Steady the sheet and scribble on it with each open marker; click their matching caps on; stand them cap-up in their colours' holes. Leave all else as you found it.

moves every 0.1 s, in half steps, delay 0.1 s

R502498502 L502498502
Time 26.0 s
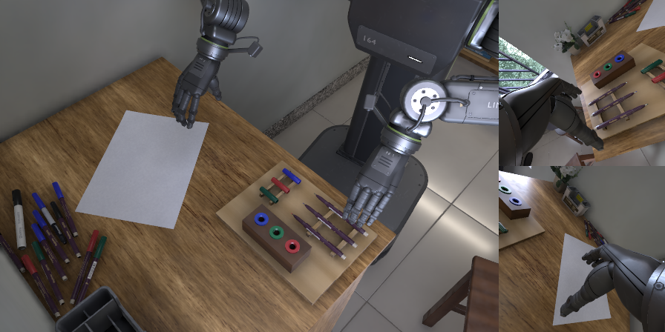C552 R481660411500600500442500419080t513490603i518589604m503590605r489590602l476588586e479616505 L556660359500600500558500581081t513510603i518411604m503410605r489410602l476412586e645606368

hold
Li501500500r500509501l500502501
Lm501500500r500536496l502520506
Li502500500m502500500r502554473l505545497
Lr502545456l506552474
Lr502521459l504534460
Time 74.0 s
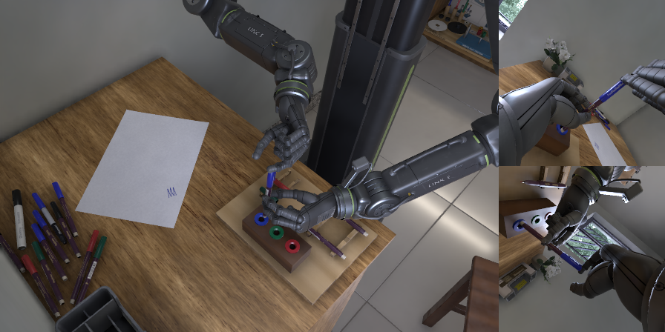C552 R512639362429515431570511430011t513523605i512556606m505537562r492533556l482533550e481628467 L515661358408501538538501592005t512469604i521452605m505452605r491464547l482465542e624626383

R496494502i501499499
R496480502
R498470502
R500472502
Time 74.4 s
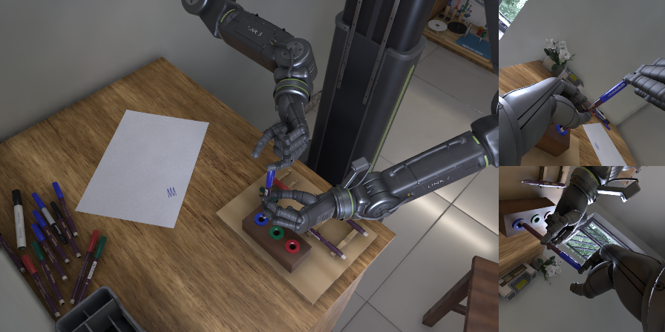C552 R511638362429516432570511430011t513523605i513555605m505537562r492533556l482533550e481628467 L515661357408501539539501592005t512469604i521452605m505452605r491464547l482465542e623626383

Lt503484494
hold
hold
hold
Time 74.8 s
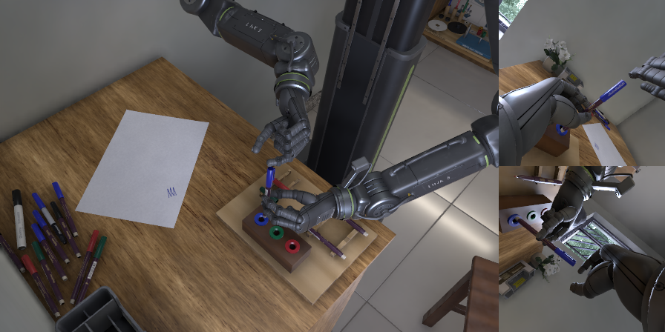C552 R512635362429516432570512430011t513523605i513555605m505537562r492533556l482533550e480627466 L515661358408501539539501592005t513469604i521452605m505452605r491464547l482465542e624626383

R501498492488500503500 L496496500502500500500
R505502484476500504500 L492494497504500500500
R507510478468502504500 L490494495504500498500
R509522477468502504500 L492496493504500498500
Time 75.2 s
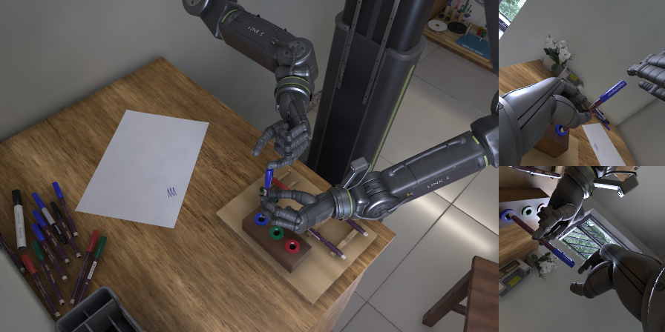C552 R512635360428510431570507429011t513523605i513555605m505537562r492533556l482533550e482628466 L514661357408500539539500592005t513469604i521452605m505452605r491464547l482465542e623626383

R505534486478500503500 L494502496
R504542494 L498506500
R500544500 L498508502
R500540502 L500508502
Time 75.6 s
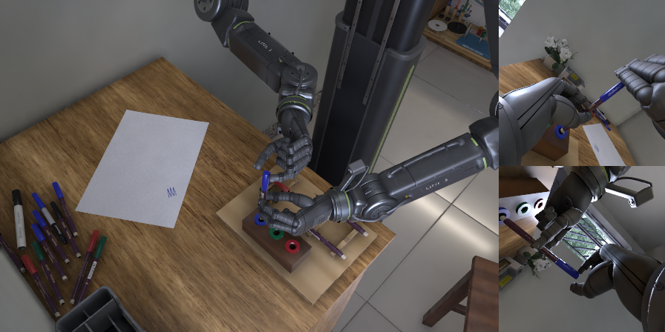C552 R513641357428500431569500428011t513523605i513555605m505537562r492533556l482533550e488631467 L513661356408500539539498592005t513469604i521452605m505452605r491464547l482465542e622626382

R500526504
R500514504 L500502502
hold
hold
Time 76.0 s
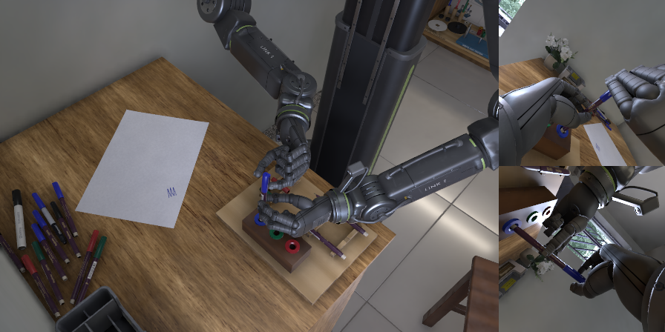C552 R513645357428500430570500428011t513523605i513555605m505537562r492533556l482533550e489632467 L513662356408500539539498592005t513469604i521452605m505452605r491464547l482465542e622626382

hold
R500502502t500504500 L500502502
R498506500t500506500i500498501 L500506502
R500506500t500506500 L500506502
R500506500t500506500i500497501 L500506502
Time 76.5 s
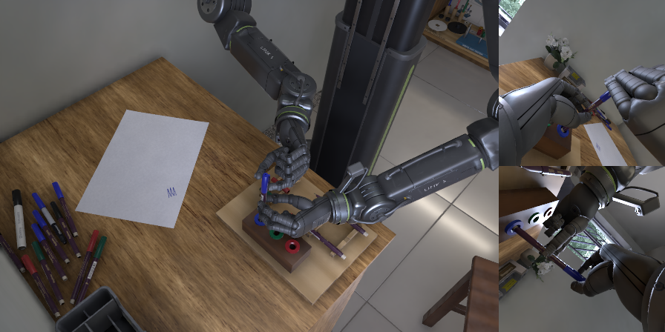C552 R513646357428500430570500428007t513526605i513555605m505537562r492533556l482533550e489632467 L513663356408500539539498592005t513469604i521452605m505452605r491464547l482465542e621626382

R500502502t500506500i500494500
Rt499506500i500494500
Rt500501499i501493499 L500500504
Rt500506498i501494498r500500499
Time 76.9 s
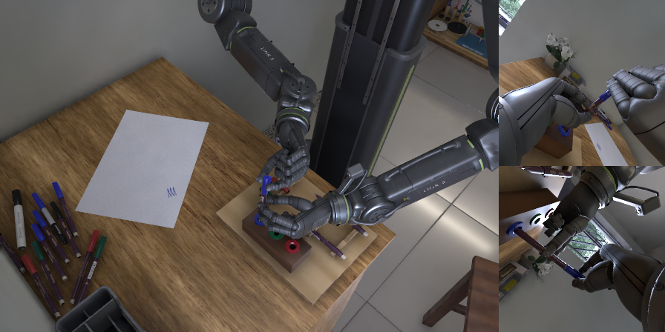C552 R513647357428500430570500428001t513531606i513551606m505537562r492533556l482533550e490632467 L513664356408500539539498592005t513469604i521452605m505452605r491464547l482465542e621626382

Rm500500498r500500498l501500498
Rm500500497r500500497
Ri500496499
Rm500500497r500500498l500500498
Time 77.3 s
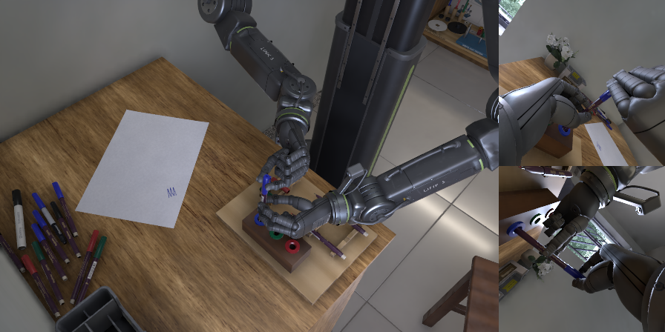C552 R513647357428500430570500428000t513531605i513550606m505537560r492533553l482533548e490632467 L513664356408500539538498592005t513469604i521452605m505452605r491464547l482465542e621626382

R500500502 Lt501492497i499504498m500504498
Lt499500500i500501500m500501500
R500504504 L500498502t500501500i500499500m500499500
R500508504t501506498r500501499 L502498502t500502500i500498500m500498500
R500514504 Lt500502500i500498500m500498500
R500518502 L502498502t500502500i500497500m500497500
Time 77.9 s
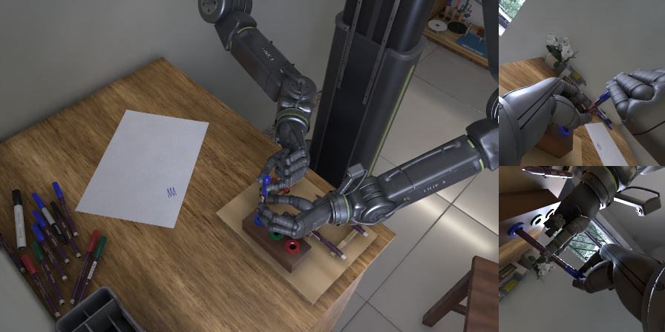C552 R513647357428500430570500428000t512531605i513550606m506537558r492533552l482533546e490632467 L513664356408501539539498592009t513471605i521450605m505450605r491464547l482465542e621626382

R500522502 Lt500503500i500497500m500497500r500500501l500500501
R500522502 Lt500503500i499497500r500501504l500501503
R500518502 L502498502r500501503
Lm500499500r500502505l500501503
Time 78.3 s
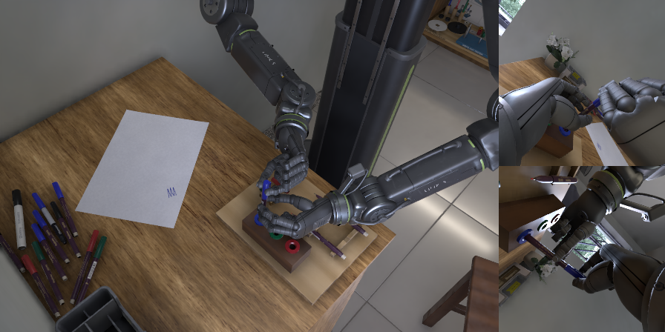C552 R513651357428500430570500428000t513531605i513550606m506537558r492534551l482533546e491633467 L514664356408500539539498592015t513474605i521447605m505447605r492464548l481465544e621626382

Lr500500503
Lr500499503l501502503
Lr500500502
Ll501501502
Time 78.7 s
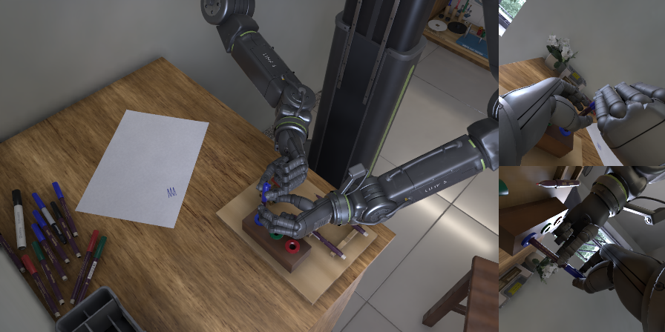C552 R513652357428500430570500428000t513531605i513550606m506537558r492534551l482533546e491633467 L514664356408500539539498592017t513475604i520446605m505446605r492465553l482466547e621626382

Rt501504499i501496499 L502498500l500500502
Rt500501500i500499500 L520496495r500501501
R500498504t500499500i500501500 L539494487498500498500
Rt500499500i500501500 L553492489489496489500
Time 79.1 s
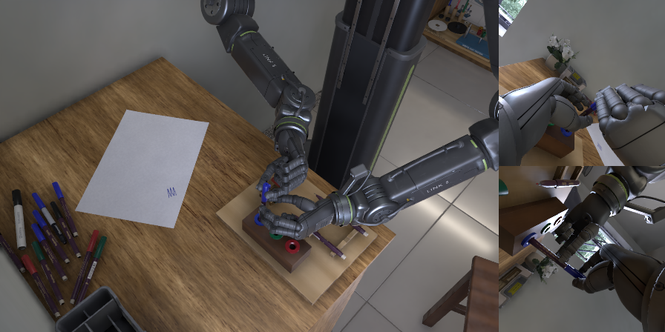C552 R513652357428500430570500428001t513531605i513551606m506537558r492534551l482533546e491633467 L515664355408501538538498592017t513475604i520446605m505446605r492466555l482468550e622625382

R504500508t500498500i500502500 L558490496479492481500r500500501
R522498527500502498500t500498500i500503500e503504510 L555490509468490472500
R535498546501504492500t500494500i499505500m500500501r500500501l500500501 L549490517462488464500
R523496555504514476500i499503499m500500502r500500502 L545490521459490458500
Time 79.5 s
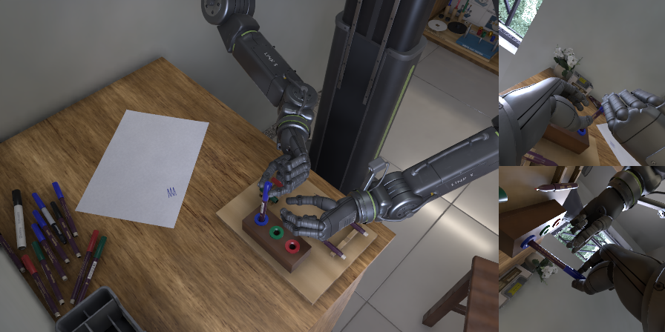C552 R515652359428501431569499428004t513528605i513553606m506537558r492534551l482533546e492633467 L525663354407516533535506594017t513475604i520446605m505446605r492466555l482468550e631622384

R501494552507524457500i500501499 L545490521459490456500
R477492544506536441500m500500502r500500502l500500501 L545492521459494454500
R460492539506542433500m500500502l500500501 L545494521459496453500
R454492533502546430500r500500502l500500501 L545496521461498450500
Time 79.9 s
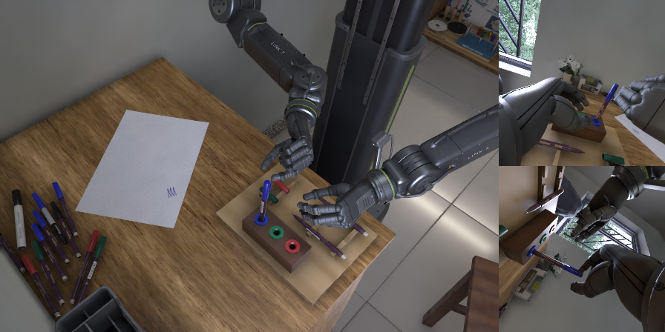C552 R514652367422522442556486419010t513524605i513555605m506537560r492534554l482533548e495636474 L533662357414546521533519592017t513475604i520446605m505446605r492466556l482468550e639621398

R450492533500546430500l500500501 L543500521463498448500
R450494531496550432500m500500501l500500501 L541504519465500448500
R450494531494552434500l500500501 L539510520467504446500e511494541
R450494531490554437500l500500501e539508512 L535514518471508446500
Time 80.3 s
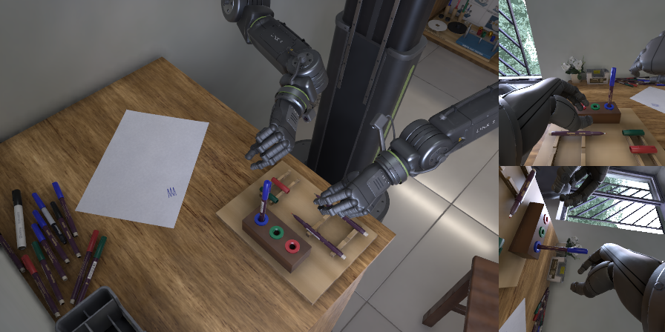C552 R506652373425554463523469408010t513524605i513555605m506537562r492534555l482533549e501638479 L541664360432573508540528587017t513475604i520446605m505446605r492466556l482468550e643621411

R448494533486554439500e537506510 L533518516473508448500
R440498538484556439500e535506514 L531520516477510449500
R431504544482558441500e533506518 L527522516479512451500
R415512555480558445500e524504529 L525522514483512455500
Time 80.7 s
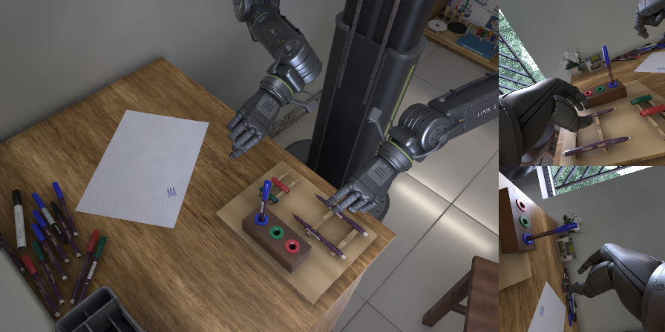C552 R497653379441578480480462410010t513524605i513555605m506537562r492534555l482533550e507639481 L548668362458591498553527580017t513475604i520446605m505446605r492466556l482468550e644619414

R400520566479558449500e511502539 L521522513487512461500
R385532577481550459500 L517524511490512465500
R377540584486540469500 L511526509492512468500
R375544588489530479500 L506528506494510472500
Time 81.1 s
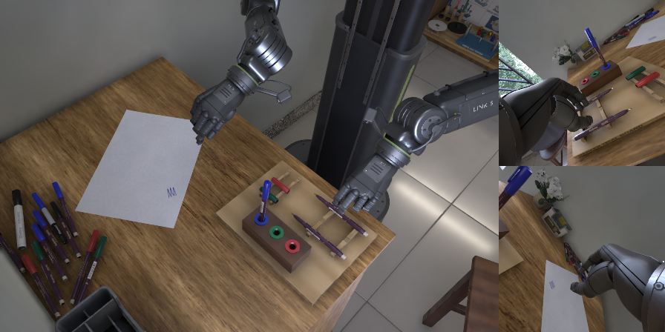C552 R481657390461591486443464426010t513524605i513555605m506537562r492534555l482533550e509640487 L552672363480598492564519574017t513475604i520446605m505446605r492466556l482468550e645619412

R375548588493522486500 L504528504497510478500
R377548588493518490500e449484575 L502520504
R381548586493514490500 L500510502
R391550579493514490500 L500504502500500498500
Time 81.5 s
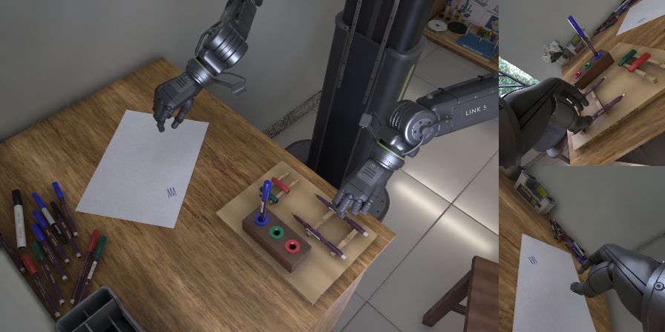C552 R460665405467594486430467436010t513524605i513555605m506537562r492534555l482533550e503638499 L553676364491599491570513571017t513475604i520446605m505446605r492466556l482468550e643620408

R402552570493516490500
R418554559493516490500
R433556548495516490500
R448552537495514490500
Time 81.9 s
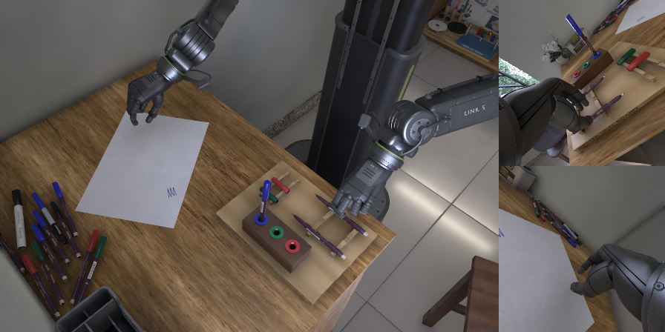C552 R444675417472595485423469444010t513524605i513555605m506537562r492534555l482533550e497635508 L553677364491599491570512571017t513475604i520446605m505446605r492466556l482468550e643621408

R462544528496512492500
R477528517
hold
R498504504500502500500
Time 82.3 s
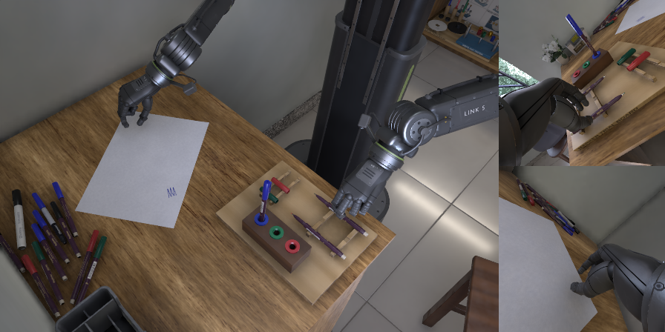C552 R438682421475596485419471450010t513524605i513555605m506537562r492534555l482533550e496635509 L553677364491599491570512571017t513475604i520446605m505446605r492466556l482468550e643621408

hold
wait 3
R502498500
R502498498
hold
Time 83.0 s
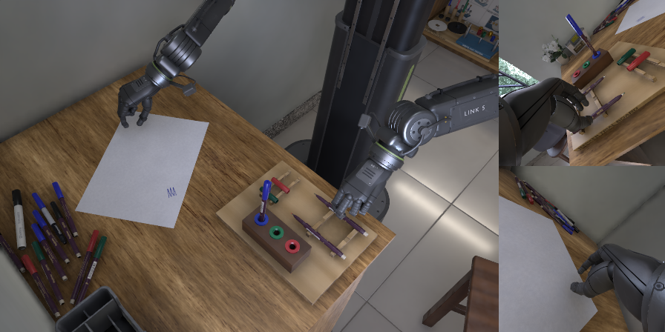C552 R438682421475596485418471450010t513524605i513555605m506537562r492534555l482533550e496635509 L553677364491599491570512571017t513475604i520446605m505446605r492466556l482468550e643621408

hold
hold
R500512500 L500508502
R500522500 L500518502
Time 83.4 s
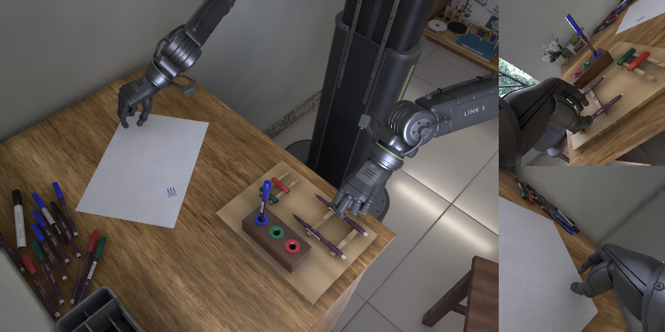C552 R438682421475596485418471450010t513524605i513555605m506537562r492534555l482533550e496635508 L553677364491599491570512571017t513475604i520446605m505446605r492466556l482468550e643621408

R500528500 L500524500
R500524500 L500526500
L500524500
L500520502
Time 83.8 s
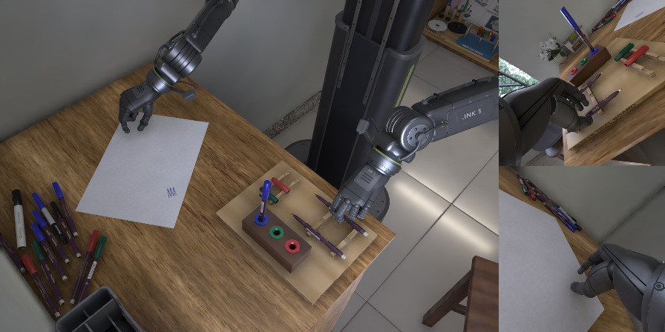C552 R438686420475596485418471450009t512524605i513555605m506537562r492534555l482533550e497636507 L553681364491599491570512571017t513475604i520446605m505446605r492466556l482468550e642622409

Rt500499500 L500514500
R498506500 L498506500
hold
Rt500498500
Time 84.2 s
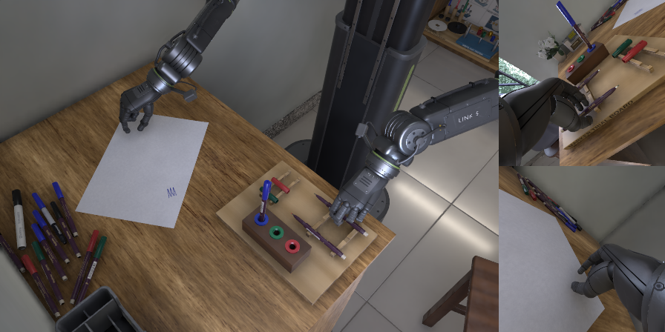C552 R438686421475596485418471450008t512525604i513555605m506537562r492534555l482533550e497636507 L553683364491599491570513571017t513475604i520446605m505446605r492466556l482468550e641622410

hold
hold
Rt501498501
Rt501497501
L498500498
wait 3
Rt501497501
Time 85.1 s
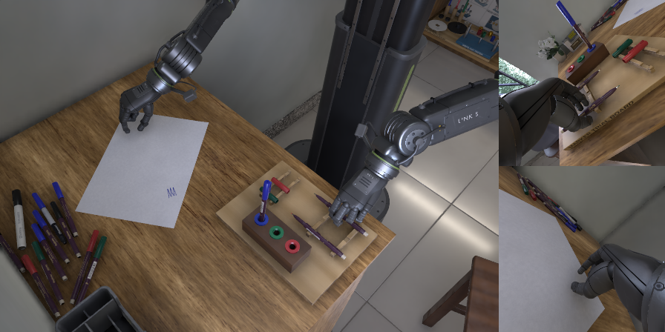C552 R438686421475596485418471450009t513525604i513555605m506537562r492534555l482533550e497636507 L553683364491599491570513571017t513475604i520446605m505446605r492466556l482468550e640623410

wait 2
Rt501496501 Lt500495500i500504500m500505500
hold
Lt500495500i499504500m500506500
Lt500495500i499505500m500506500
Rt501496502 Lt500500499m500504500
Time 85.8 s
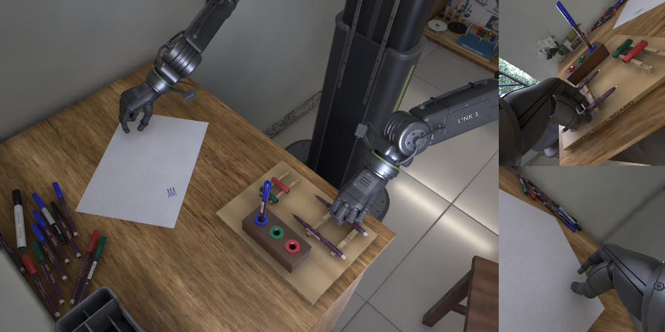C552 R438686421475596485418471450009t513525604i513555605m506537562r492534555l482533550e497636507 L553683364491599491570513571008t513471605i520450605m505451606r492466556l482468550e640623410

L500500500m500500499
Lt501492498i500502499m500504498r500500499
L500500500t501484495i499505498m499507496r500500497l501499498
Lt502480493i499507497m499510495
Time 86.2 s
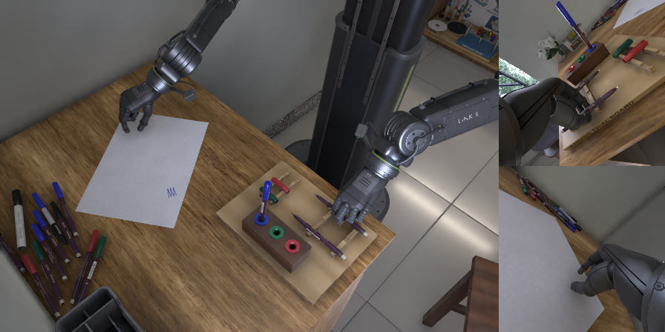C552 R438686420475596485418471450009t512525605i513555605m506537562r492534555l482533550e497636507 L553683364491599491570513571006t513471604i520452605m506452606r492466555l482467550e640623410

Rt501495500 Li498508497
Lr500500498l500500498
Lr500500498
Lr500500498l500500498
Rt501495501
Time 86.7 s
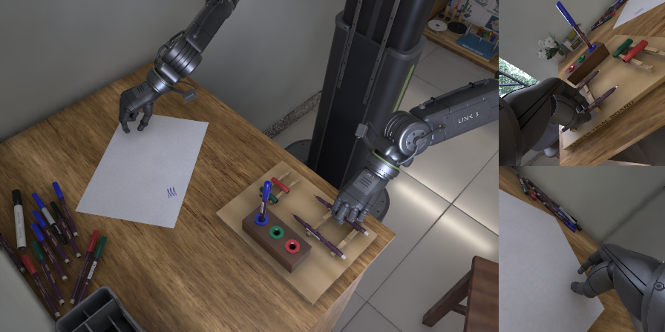C552 R438686421475596485418471450009t513524604i513555605m506537562r492534555l482533550e497636507 L553683364491599491570513571005t513469604i519452605m505452605r492466551l482467547e641623410

Lr500500498l500499498
hold
L498494500
L496468500498502498500r500499498l500499498
L492438504496506498500
L473420512485524491500
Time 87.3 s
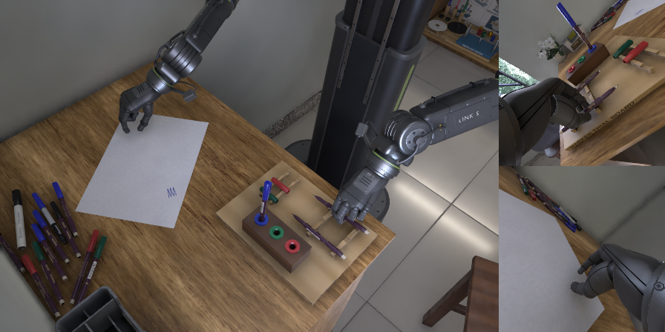C552 R438686421475596485418471450009t513524604i513555605m506537562r492534555l482533550e497636507 L553682364491599491570513570005t513469604i519451605m505452605r492466549l482466544e641622409

Rt501494501 L451420521475542486500
L432426528465556480500t501483494r500499499
L422434533458564477500
L416442535454568477500
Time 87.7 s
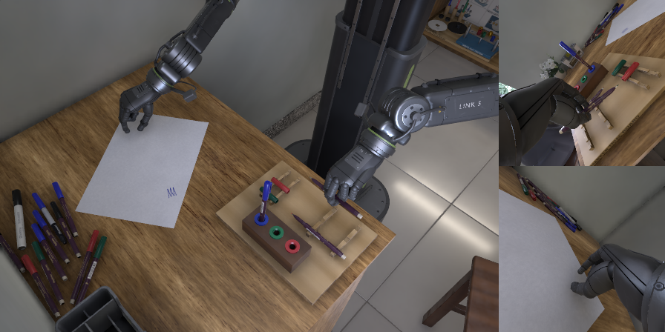C552 R438686420475596485418471450009t513524604i513555605m506537562r492534555l482533550e497636507 L546668366495598480583515554005t513469604i519451605m505452605r492465548l482465543e641621402

L412450536452570477500
L408458536451568479500
L402468534451568479500
L394480533449568481500
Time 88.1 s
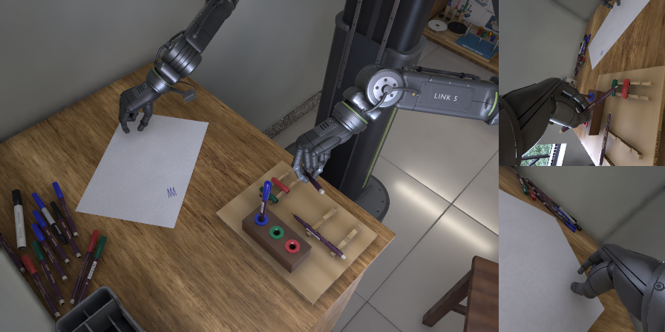C552 R438686420475596485418471450009t513524604i513555605m506537562r492534555l482533550e497636507 L532659371496589455598511513005t512469604i519451605m505452605r492464547l482465543e631625391

L388490531447568483500
L382498532445566485500
L380502532443566486500
L380504530443564488500
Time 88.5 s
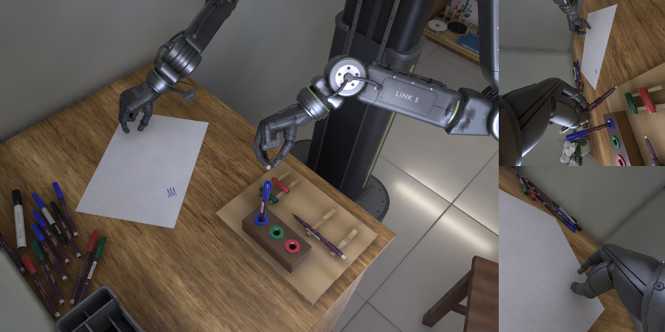C552 R438686420475596485418471450010t513524604i513555605m506537562r492534555l482533550e497636507 L513656376483573433596498473005t512469604i519451605m505452605r492464547l482465543e615629383

L380504530441564490500
L380508528441564492500
L380512528439564492500
L382524528437562494500
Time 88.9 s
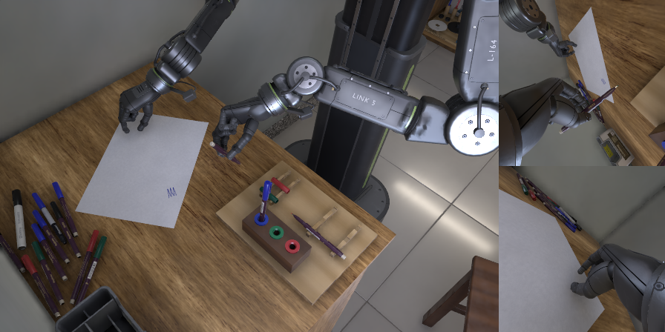C552 R438686420475596485418471450010t513524604i513555605m506537562r492534555l482533550e497636507 L492656380460549423580477444005t512469604i519451605m505452605r492464547l482465543e597630378

Rt501495502 L385536525438560496500t501483493i499509496m500509496
L393550525442556498500
L403556522446552499500
L417562519452544501500
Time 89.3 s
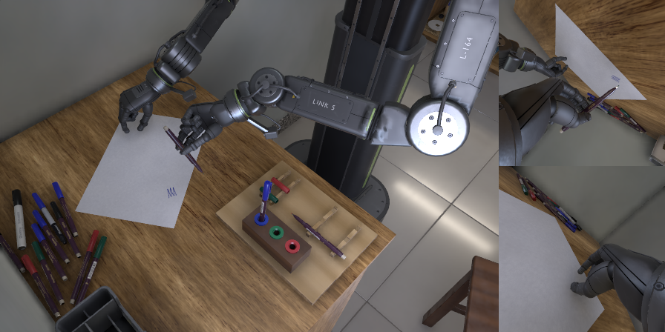C552 R438686420475596485418471450010t513524605i513555605m506537562r492534555l482533550e497636507 L472660384435523427557452434005t512469604i520452605m506452605r492464547l482465543e580628375

L429560517458540503500
L443554514466532502500
Rt501495500 L455544511472526502500
L472528508
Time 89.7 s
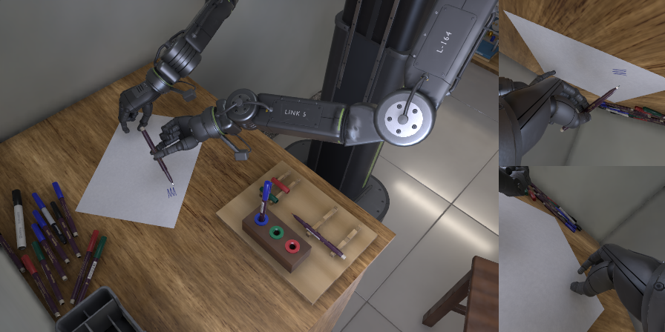C552 R438686420476596485418471450009t513524605i513555605m506537562r492534555l482533550e497636507 L458670388419504441543435437004t512469604i520452605m506452605r492464547l482465543e569627379

Rt500495500 L486514505492508501500
hold
hold
hold
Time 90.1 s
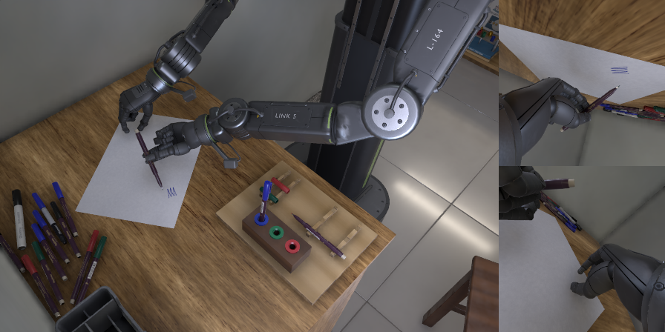C552 R438686420476596485418471450010t513524604i513555605m506537562r492534555l482533550e497636507 L454673389415499447539430440004t512469604i520452605m506452605r492464547l482465543e566627382

hold
hold
L502500500
hold
hold
L502500502t503483493
Rt500496501
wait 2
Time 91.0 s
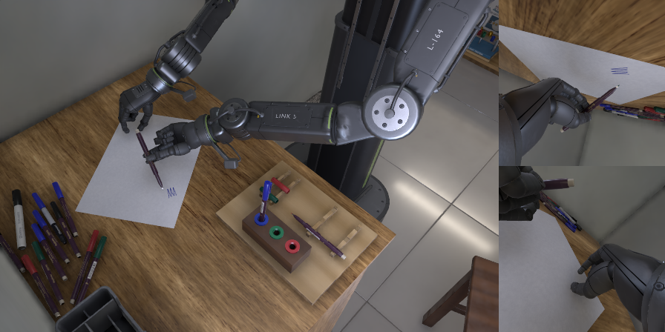C552 R438686420476596485418471450010t513524604i513555605m506537562r492534555l482533550e497636507 L455673389415500447539430439004t513469604i520452605m506452605r492464547l482465543e566627382

L498510498
L494522496
L492526499
L492524504
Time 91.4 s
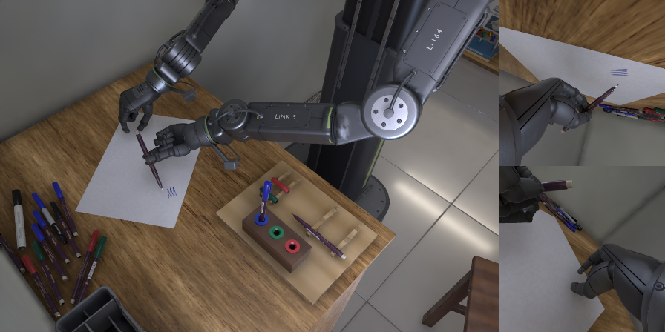C552 R438686420476596485418471450009t513524604i513555605m506537562r492534555l482533550e497636507 L454675389415499447539430439004t513469604i520452605m506452605r492464547l482465543e565628383

L491516517
L490508527
L484502535
L484500535i499507497
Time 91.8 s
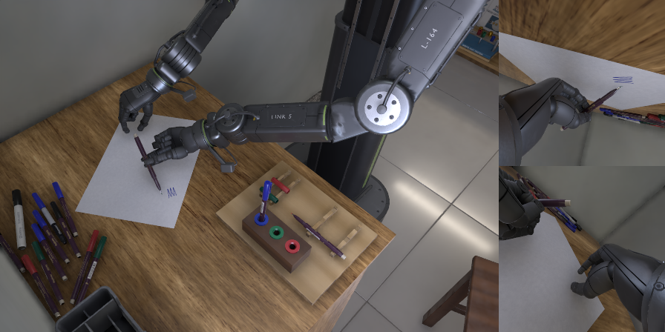C552 R438686420476596485418471450009t513524604i513555605m506537562r492534555l482533550e497636507 L452678391415499447539430439005t512469604i520453605m506452606r492464547l482465543e563629388

L491500513
L503500486
L510500463
L511500459
